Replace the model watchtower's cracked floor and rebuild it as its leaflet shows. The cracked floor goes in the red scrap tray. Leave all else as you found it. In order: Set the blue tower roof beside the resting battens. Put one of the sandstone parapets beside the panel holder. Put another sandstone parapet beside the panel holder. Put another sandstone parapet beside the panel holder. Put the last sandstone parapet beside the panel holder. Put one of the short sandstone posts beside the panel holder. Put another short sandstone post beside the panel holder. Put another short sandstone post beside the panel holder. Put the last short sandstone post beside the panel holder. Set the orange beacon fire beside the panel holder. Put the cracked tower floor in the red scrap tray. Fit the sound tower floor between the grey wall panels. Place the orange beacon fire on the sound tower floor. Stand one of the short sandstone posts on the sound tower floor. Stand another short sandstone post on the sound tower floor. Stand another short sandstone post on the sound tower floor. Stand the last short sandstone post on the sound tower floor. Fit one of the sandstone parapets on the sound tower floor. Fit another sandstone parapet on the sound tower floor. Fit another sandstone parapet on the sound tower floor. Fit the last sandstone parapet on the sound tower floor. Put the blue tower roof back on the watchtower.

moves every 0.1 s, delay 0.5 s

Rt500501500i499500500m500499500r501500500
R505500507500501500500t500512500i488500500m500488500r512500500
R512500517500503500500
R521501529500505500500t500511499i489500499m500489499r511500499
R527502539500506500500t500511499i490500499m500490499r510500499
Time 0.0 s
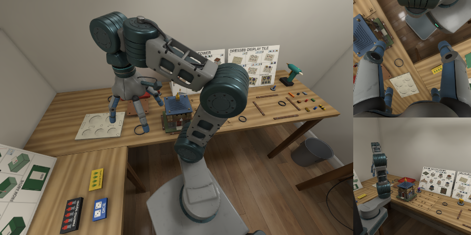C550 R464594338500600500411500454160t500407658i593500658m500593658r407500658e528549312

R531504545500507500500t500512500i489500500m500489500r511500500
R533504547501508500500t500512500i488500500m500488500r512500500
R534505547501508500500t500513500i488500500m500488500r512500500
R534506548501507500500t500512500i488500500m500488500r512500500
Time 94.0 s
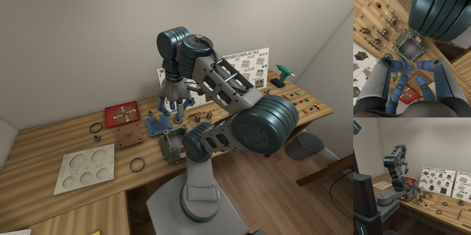C550 R499603346500600500406500466037t500473658i528500658m500528657r472500658e545556294

R454529511
R456531510
R457532510
R458533510
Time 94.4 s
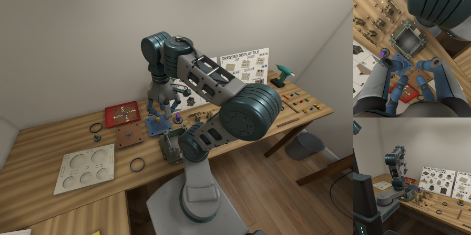C550 R485608349500600500406500465037t500473658i528500658m500528657r472500658e537553300

R458534510
R458535510
R459536510
R461536510
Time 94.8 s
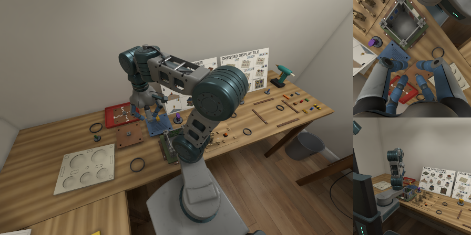C550 R466620353501600499406501466037t500473658i528500658m500528657r472500658e522549310

R464536509
R469535508
R480529505
R491520503
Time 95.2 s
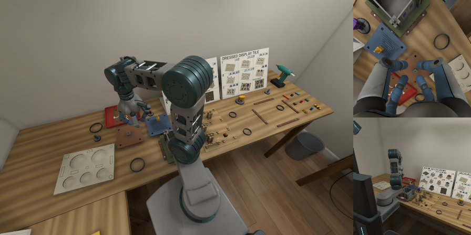C550 R448634358501600499406501466037t500473658i528500658m500528657r472500658e504548319

R498510501
R500504501
R500502500
hold
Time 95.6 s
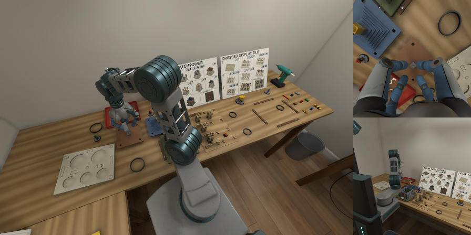C550 R433650361501600499406501466037t500473658i528500658m500528657r472500658e487552327

hold
hold
R500506500
R500514500t500506500i494500500m500495500r506500500
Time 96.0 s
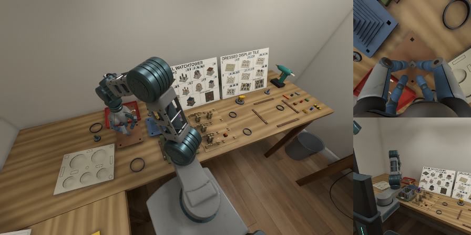C550 R430655362501600500406500466037t500473658i528500658m500528657r472500658e483554329

R500520500
R500522500500500501500t500506500i494500500m500495500r506500500
R501519500t500506500i494500500m500495500r506500500
R501513500t500506500i494500500m500495500r506500500
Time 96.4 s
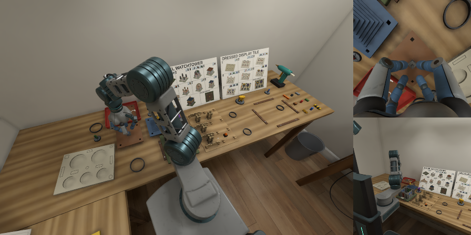C550 R430656362500600500406500466037t500473658i528500658m500528657r472500658e483554329

R500506500t500506500i494500500m500495500r506500500
Rt500502499i498500499m500499500r502500499
Rt500506496i490500495m500491496r510500495
Rt500511493i482500490m500483491r517500490
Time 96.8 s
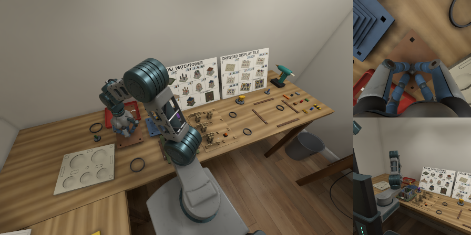C550 R430664362500600500406500466025t500479658i522500658m500523657r478500658e480556331

Rt500515492i478500487m500479488r522500487
Rt500514493r521500488
R500500500i479500488
R500492500
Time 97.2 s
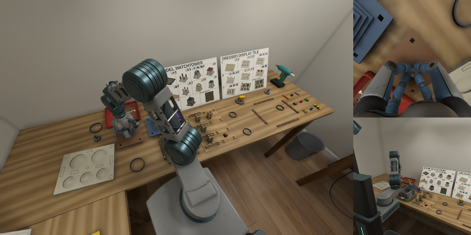C550 R430666362500600500406500466019t500483658i519500658m500521658r481500658e479557332

R500482500
R500471500
R504466499
R517465497
R531467494
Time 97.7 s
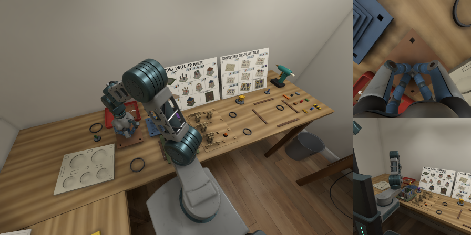C550 R430666362500600500406500466016t500484657i518500657m500519657r483500657e479557332

R542472492
R547478491
R550483490
R552486490
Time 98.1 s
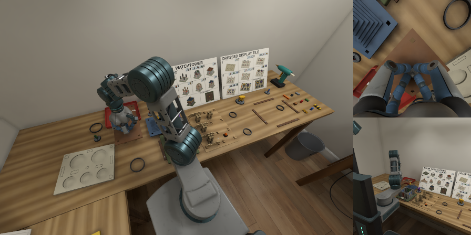C550 R432654362499600500406499466016t500484657i518500657m500519657r483500657e484554329

R553489490
R553490490
R553492490
R553494490
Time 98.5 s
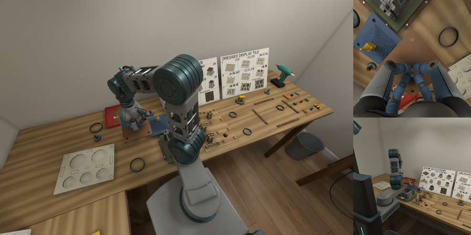C550 R449643358499600500406499466016t500484657i518500657m500519657r483500657e501549321

R553496489
R552498489
R549503490e537508481
R544508492e534504489
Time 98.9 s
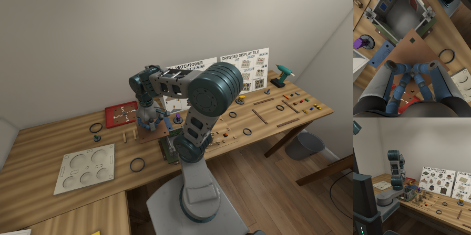C550 R471638354499600501406499466016t500484657i518500657m500519657r483500657e522548312

R529513495e522500498
R513515497e510495507
R502510499e503495509
R501503500
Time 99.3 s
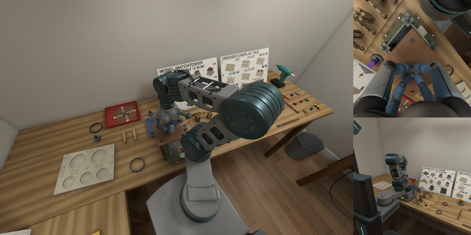C550 R493637350499600500406499466016t500484657i518500657m500519657r483500657e540553300

hold
hold
R499504500
R500508500e500496508
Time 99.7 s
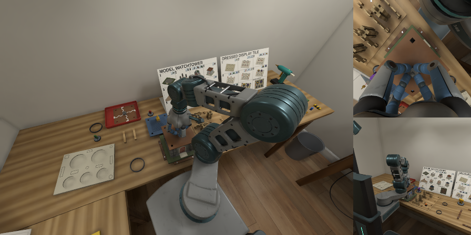C550 R504643347500600500406500466016t500484657i518500657m500519657r483500657e550553298

R500509500e500495510
R500508500500500500500e500496508
R500508500e498497508
R500509500e498497508
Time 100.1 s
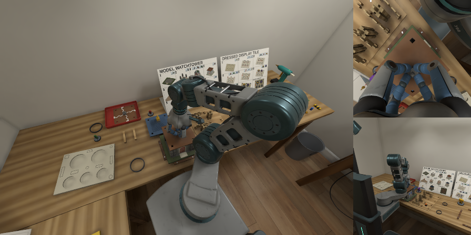C550 R504643348500600500406500466016t500484657i518500657m500519657r483500657e550552299

R501506500
R500502500
hold
R500500500
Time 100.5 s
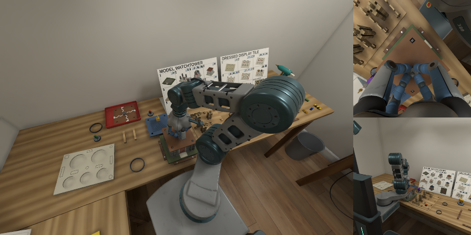C550 R503647347500600500406500466016t500484657i518500657m500519657r483500657e550551302

Rt500510496i484500492m500485492r516500492
Rt500503499i494500498m500495498r505500498
Rt500499500i501500500m500501500r499500500
R500501500t500497500i503500500m500503500r497500500
Rt500495499i505500499m500505499r495500499
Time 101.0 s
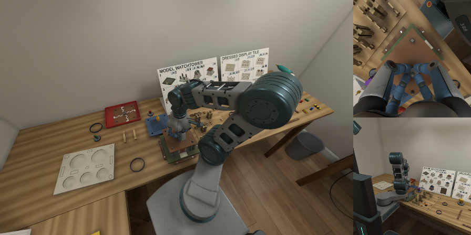C550 R503649348500600500406500466016t500484657i518500657m500519657r483500657e550550304

Rt500490500i509500500m500509500r491500500
Rt500490500i510500500m500506500r490500500
Ri509500500m500503500r491500500
Ri506500500r494500500
Rt500498500
Rt500504499i492500498m500493498r508500498
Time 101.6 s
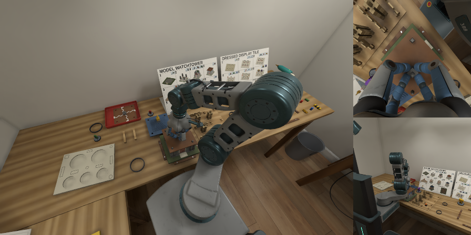C550 R503649348500600500406500466023t500480657i520500657m500522657r480500657e550550304

Rt500510496i483500494m500485494r517500494
Rt500514495i478500491m500480491r522500491
R500498500t500508497i487500495m500489495r513500495
R500490500t500505498i490500495m500490495r510500495
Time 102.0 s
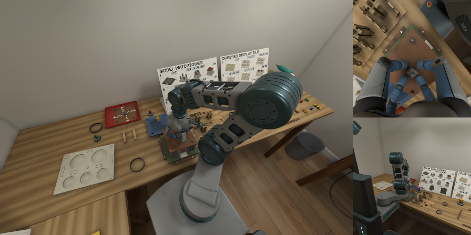C550 R503649348500600500406500466037t500471657i530500657m500528657r470500657e549550304

R501481500t500505498i489500495m500489495r511500495e510500496
R508478501m500490495e513499495
R517480503i490500496m500491496r510500496e514499491
R532489507t500504498i491500496m500492496r509500496e514499486
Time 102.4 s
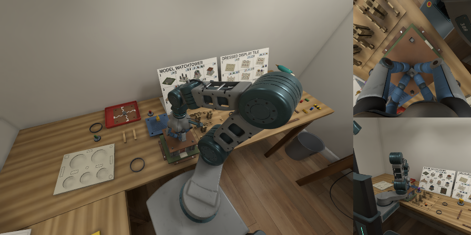C550 R503650348500600500406500466019t500480654i519500653m500517653r482500653e549550304

R545497510t500503499i492500497m500493497r508500497
R553504511t500502499i494500497m500494497r506500497
R554507511t500501500i495500498m500495498r505500498e506497486
R554510511t500501500i496500498m500497498r504500498
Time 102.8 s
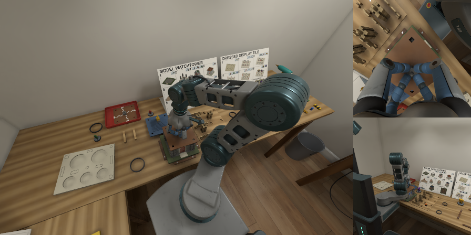C550 R505643348500600500406500466018t500481654i518500653m500517653r482500653e553550302

R554511511t500500501i497500499m500498499r503500499
R553513511t500499500i498500499m500499499r501500499
R552514511t500499500i500501500m500501500r500500499
R553516511501500499500t500498500i502500500m500503501r498500500
